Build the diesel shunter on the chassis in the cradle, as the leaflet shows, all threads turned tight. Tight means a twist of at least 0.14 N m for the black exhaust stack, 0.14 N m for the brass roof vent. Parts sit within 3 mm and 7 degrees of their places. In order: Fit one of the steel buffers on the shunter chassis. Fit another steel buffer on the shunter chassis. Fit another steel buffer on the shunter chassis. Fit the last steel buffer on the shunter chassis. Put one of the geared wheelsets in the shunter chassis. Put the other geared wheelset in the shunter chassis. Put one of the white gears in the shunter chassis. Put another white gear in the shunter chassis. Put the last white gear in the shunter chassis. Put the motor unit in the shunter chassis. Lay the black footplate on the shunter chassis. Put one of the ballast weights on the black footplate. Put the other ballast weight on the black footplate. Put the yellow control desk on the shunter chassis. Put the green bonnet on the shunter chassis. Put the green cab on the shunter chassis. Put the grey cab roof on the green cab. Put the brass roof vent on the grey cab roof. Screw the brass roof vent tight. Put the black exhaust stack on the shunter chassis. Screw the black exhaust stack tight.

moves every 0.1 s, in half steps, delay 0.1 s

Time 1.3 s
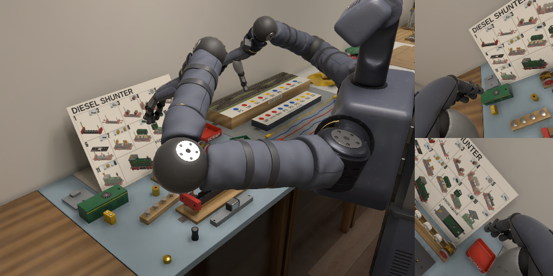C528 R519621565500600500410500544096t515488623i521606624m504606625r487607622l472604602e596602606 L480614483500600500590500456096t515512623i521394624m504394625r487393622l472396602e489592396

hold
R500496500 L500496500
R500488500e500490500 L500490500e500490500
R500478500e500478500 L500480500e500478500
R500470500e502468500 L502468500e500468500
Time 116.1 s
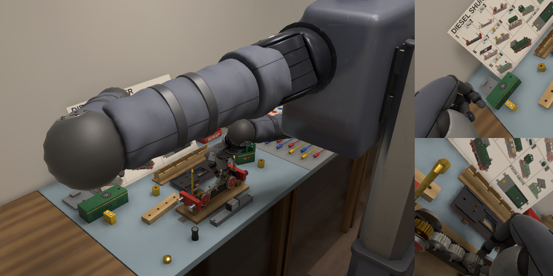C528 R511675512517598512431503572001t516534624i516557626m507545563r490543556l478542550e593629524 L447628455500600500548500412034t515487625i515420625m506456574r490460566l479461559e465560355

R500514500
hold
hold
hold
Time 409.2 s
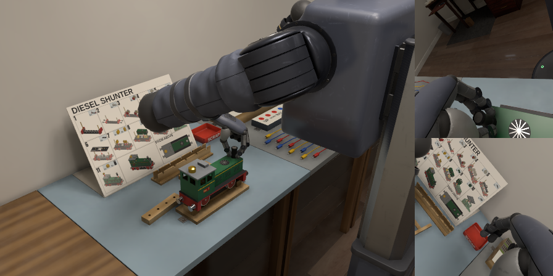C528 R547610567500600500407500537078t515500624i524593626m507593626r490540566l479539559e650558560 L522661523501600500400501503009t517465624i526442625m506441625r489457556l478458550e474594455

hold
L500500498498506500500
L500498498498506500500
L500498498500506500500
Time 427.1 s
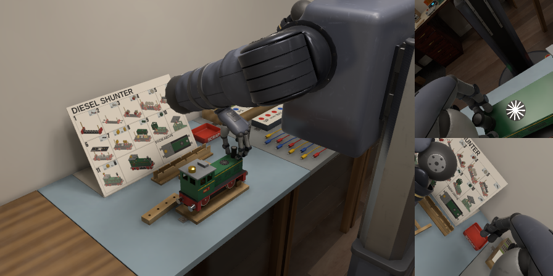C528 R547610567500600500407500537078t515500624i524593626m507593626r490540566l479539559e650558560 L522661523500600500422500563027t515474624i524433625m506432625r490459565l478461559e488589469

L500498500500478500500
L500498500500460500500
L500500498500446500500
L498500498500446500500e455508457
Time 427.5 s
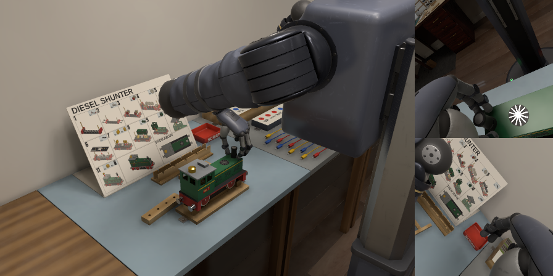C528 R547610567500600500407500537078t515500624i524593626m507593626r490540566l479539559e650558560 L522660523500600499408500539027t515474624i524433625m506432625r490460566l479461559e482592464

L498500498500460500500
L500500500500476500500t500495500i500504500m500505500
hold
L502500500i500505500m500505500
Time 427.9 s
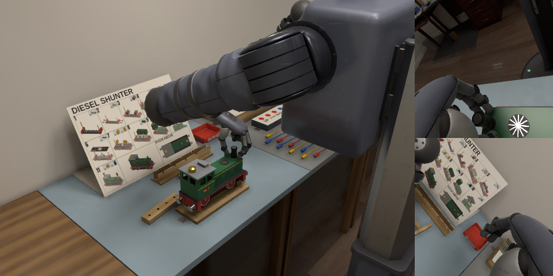C528 R547610567500600500407500537078t515500624i524593626m507593626r490540566l479539559e650558560 L521660523500600499402500519020t515471624i524436625m506436625r490460566l479461559e477592459

Lt500496500i500505500m500505500
Lt500496500i500505500m500505500
Lt500496500i500505500m500505500
Lt500501500i500505500m500500499
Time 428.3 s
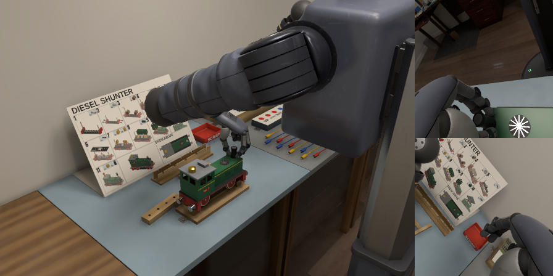C528 R547610567500600500407500537078t515500624i524593626m507593626r490540566l479539559e650558560 L522660523500600499402500519013t515469625i524441626m506440626r490460566l479461559e477592459

Lt500495498i499502499m500503498
Lt501482494i498507497m500509496r500499498l500500498
Lt502475491i498510496m499512495r500500497
Li498510496r500500497l501500497
Lt502478492r500500497
Lr500500497l501499498
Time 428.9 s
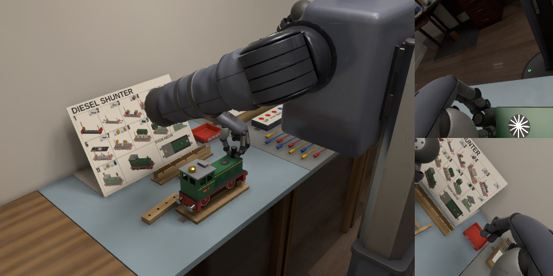C528 R546610567500600500407500537078t515500624i524593626m507593626r490540566l479539559e650558560 L522660523500600499402500519010t515466624i524442625m505441625r490460563l479461556e477592459

Lr500500497l500500498
hold
Lr500500497l500500498
L500500500500502500500
Lr500499497l500499498
L500500500500504500500
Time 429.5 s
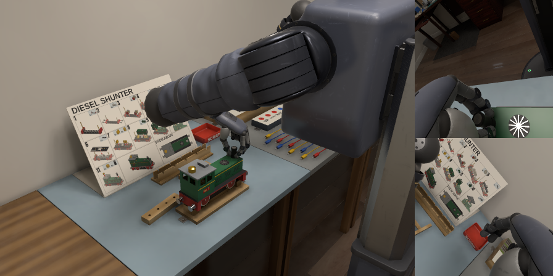C528 R547610567500600500407500537078t515500624i524593626m507593626r490540566l479539559e650558560 L522660523500600499402500520010t515466624i524442625m505441625r490460559l479460553e478592459

hold
L500500500500504500500i498510496r499499499l500499499
L500500500500504500500
L500500500500504500500
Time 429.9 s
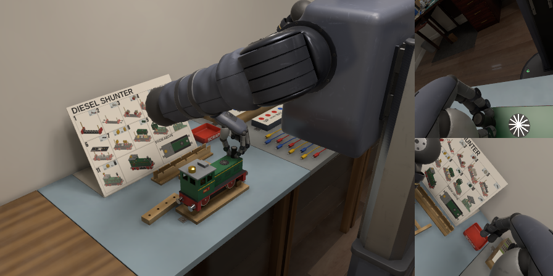C528 R546610567500600500407500537078t515500624i524593626m507593626r490540566l479539559e650558560 L522660523500600500403500523010t515466624i524442625m505441625r490459557l478459552e478592460

L500500500500504500500r500498499
L500500500500504500500
hold
L500500500500504500500
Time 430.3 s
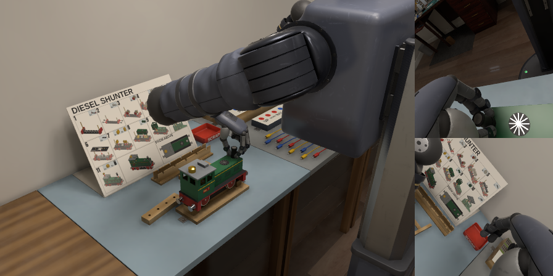C528 R547610567500600500407500537078t515500624i524593626m507593626r490540566l479539559e650558560 L522660523500600500403500526010t516466624i524442625m505441625r490457556l478459551e479592460

hold
L500500500500504500500
L500500498500506500500
L500500498500506500500
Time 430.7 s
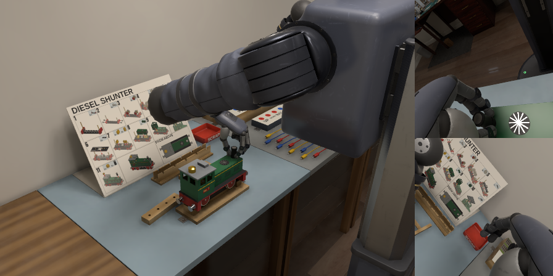C528 R547610567500600500407500537078t515500624i524593626m507593626r490540566l479539559e650558560 L522660523500600500404500529010t516466624i524442625m505441625r490457556l478459551e479592461

L500500500500504500500t501476490i498512495m500512495
L500500500500504500500t501473488i497514494m500513494
L500500498500504500500t500474489i497513495
L500500498500506500500t500473489i497514495
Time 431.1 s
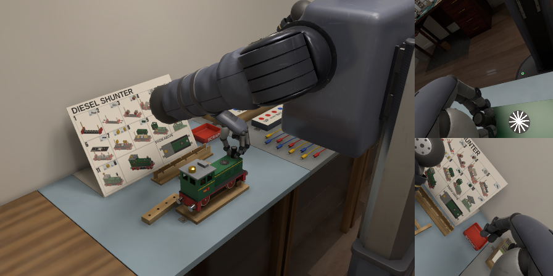C528 R547610567500600500407500537078t515500624i524593626m507593626r490540566l479539559e650558560 L522660523500600500405500532009t516466624i524442625m505441625r490457556l478459551e480592462

Lt501470487i497515494m501515493
L500500500500504500500
L500500498500506500500i497516493
L498500496500506502500t498470487m499514493
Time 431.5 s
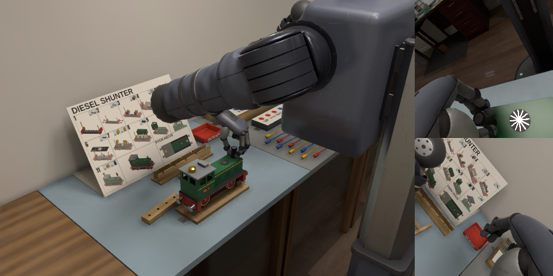C528 R547610567500600500407500537078t515500624i524593626m507593626r490540566l479539559e650558560 L522660523501600500406501535010t518466624i523441625m507442625r490457556l478459551e481592463

L498500496500506502500
hold
L498500496498504500500
L498500498498506500500
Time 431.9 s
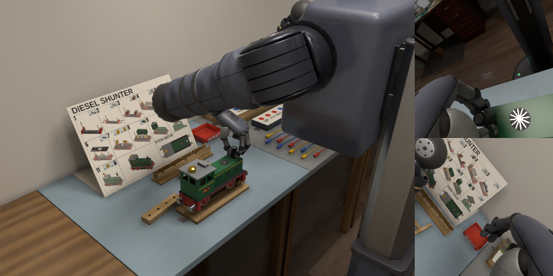C528 R547610567500600500407500537078t515500624i524593626m507593626r490540566l479539559e650558560 L522660523500600500407500538009t518466624i523441625m506442626r490457556l478459551e481591463

L498500498498506500500
L498500496500506500500t496471487
L498500496500506500500
L498500496500506502500
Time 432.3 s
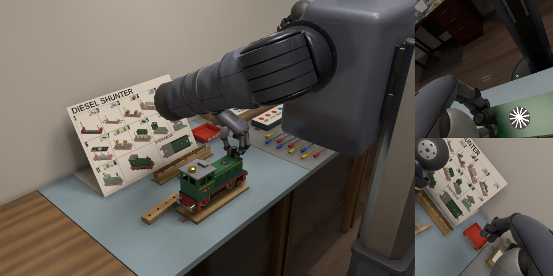C528 R547610567500600500407500537078t515500624i524593626m507593626r490540566l479539559e650558560 L522660523501600500409500542009t518466624i523441625m506442625r490457556l478459551e482591464

hold
L498500496498506500500
L498500496498506500500
L498500496500506500500t495471487
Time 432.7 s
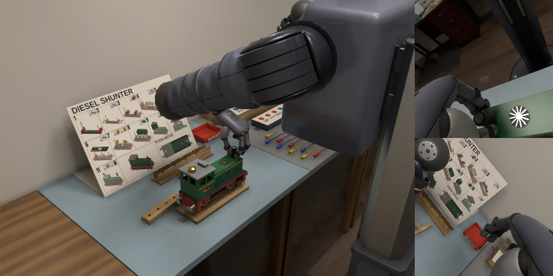C528 R547610567500600500407500537078t515500624i524593626m507593626r490540566l479539559e650558560 L522660523501600500410500544009t518466624i523441625m506442625r490457556l478459551e483591465

L498500496500506502500
hold
L498500496498502500500t494471487
hold
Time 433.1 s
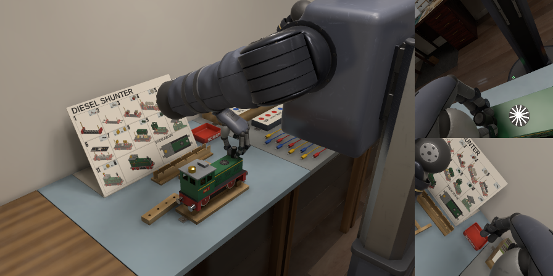C528 R547610567500600500407500537078t515500624i524593626m507593626r490540566l479539559e650558560 L522660523500600500411500546009t518466624i523441625m506442625r490457556l478459551e483591465

hold
L498500496500504500500t493471486
L498500496500506502500
L498500496498506502500
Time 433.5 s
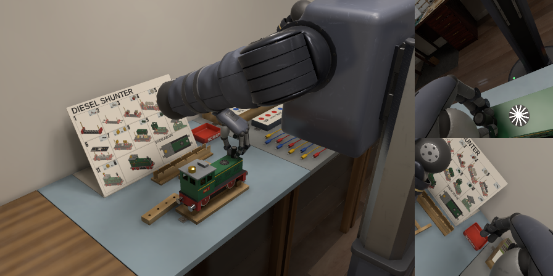C528 R547610567500600500407500537078t515500624i524593626m507593626r490540566l479539559e650558560 L522660523501600501412500547009t518466624i523441625m506442625r490457556l478459551e484591466

L498500496498506500500
L498500496500506500500t491472487
L498500496500506500500
L498500496498506500500
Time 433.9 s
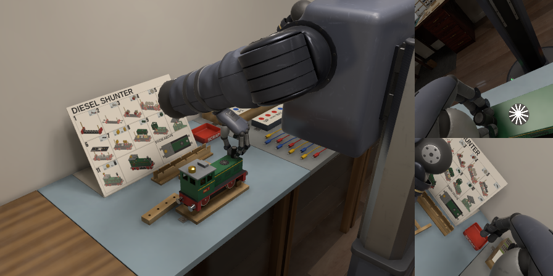C528 R547610567500600500407500537078t515500624i524593626m507593626r490540566l479539559e650558560 L522660523500600501413500550009t518465624i523440626m506442625r490457556l478459551e484591466

L498500496498506502500
L498500496500508502500
hold
L498500496498506500500t489472487
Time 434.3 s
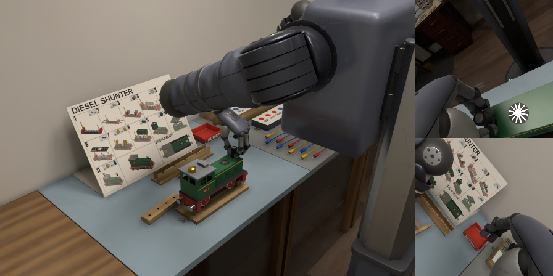C528 R547610567500600500407500537078t515500624i524593626m507593626r490540566l479539559e650558560 L522660523500600501415500553009t518465624i523440626m506442625r490457556l478459551e485590467

L498500496498508500500
hold
hold
hold
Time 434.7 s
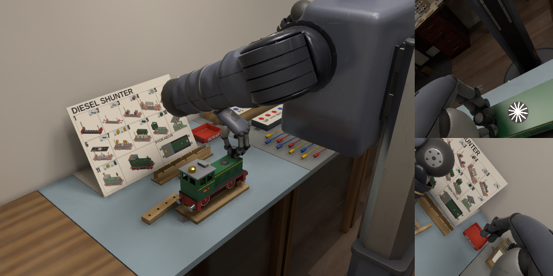C528 R547610567500600500407500537078t515500624i524593626m507593626r490540566l479539559e650558560 L522660523501600500417500555009t518466624i523440626m506442625r490457556l478459551e486590467

L498500496500504502500
L498500496500506502500
L498500498498506500500
L498500498498506500500
L498500496500508502500
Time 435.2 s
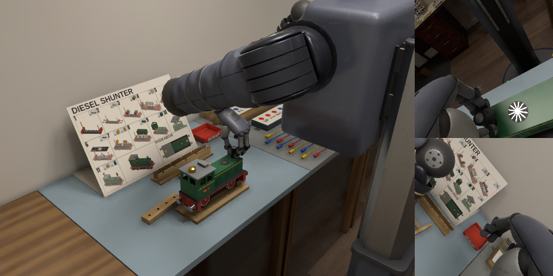C528 R547610567500600500407500537078t515500624i524593626m507593626r490540566l479539559e650558560 L522660523501600500418501557009t518466624i523440626m506442625r490457556l478459551e487590468

L498500496500508502500
hold
L498500498498506500500
L498500498500508500500
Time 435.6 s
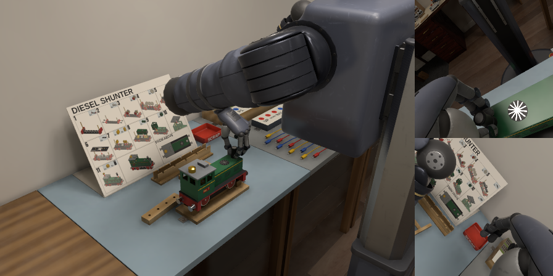C528 R547610567500600500407500537078t515500624i524593626m507593626r490540566l479539559e650558560 L522660523500600500420500560009t518466624i523440626m506442625r490457556l478459551e488590469

L498500496500508502500
hold
hold
hold
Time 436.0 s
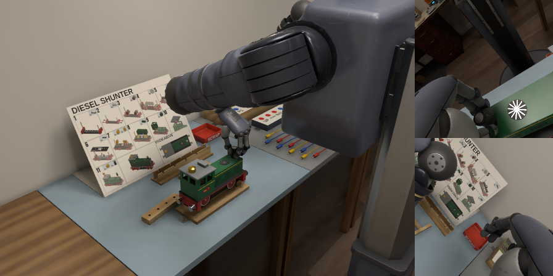C528 R547610567500600500407500537078t515500624i524593626m507593626r490540566l479539559e650558560 L522660523500600500422500562009t518466624i523440626m505442625r490457556l478459551e488590469

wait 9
Lt489471486i498517493m500512494
L500500498500500500500
hold
Li496515494
hold
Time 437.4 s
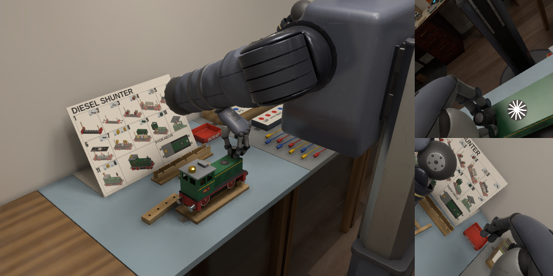C528 R546610567500600500407500537078t515500624i524593626m507593626r490540566l479539559e650558560 L522660523500600500421500561009t518466624i525441625m505442625r490457556l478459551e488590469

L500500500500500500500
hold
hold
hold
Lt494477490i498513495m500510495
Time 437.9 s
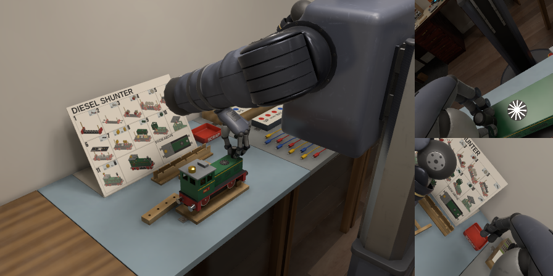C528 R546610567500600500407500537078t515500624i524593626m507593626r490540566l479539559e650558560 L522660523500600501420500560009t517466624i524441625m505442626r490457556l478459551e487590469

Lt496491497i499505498m500504498
Lt500501500i500499500m500499500
Lt500502500i499498500m500498500
Lt499503500i500497500m500497500
Lt498503500i500496500m500496500
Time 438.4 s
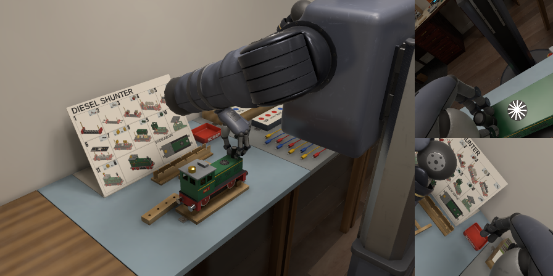C528 R547610567500600500407500537078t515500624i524593626m507593626r490540566l479539559e650558560 L522660523500600501421500561014t519469624i524438626m505440626r490457556l478459551e488590469

Lt497507500i500494500m500491500r500501502l500501503
Lm501493500r500502506
Lt498503500m501496500r500501504l501503504
Lr500503504l501501504
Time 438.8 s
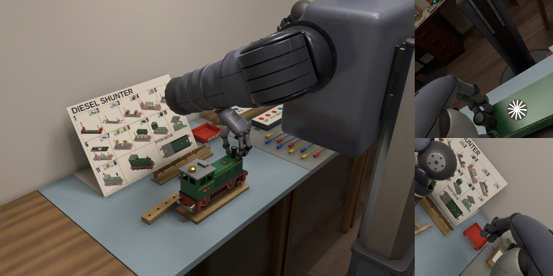C528 R547610567500600500407500537078t515500624i524593626m507593626r490540566l479539559e650558560 L522660523500600500421500561027t516475624i524432626m506432626r490459560l478460554e488590469

Lr500502504l501501504
hold
hold
Lr500499502l500500501
Ll500500501
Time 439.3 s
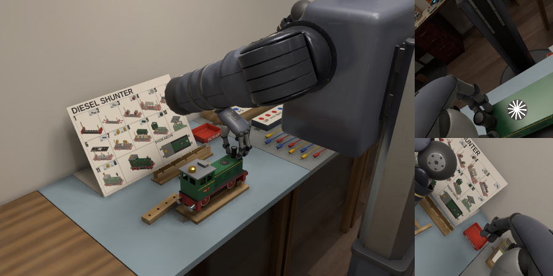C528 R547610567500600500407500537078t515500624i524593626m507593626r490540566l479539559e650558560 L522660523500600500421500561027t515474624i524432626m506432626r490460565l479461559e488590469

hold
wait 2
L498484498498504500500t500501500i499499500m500499500
L498468498
L498464498
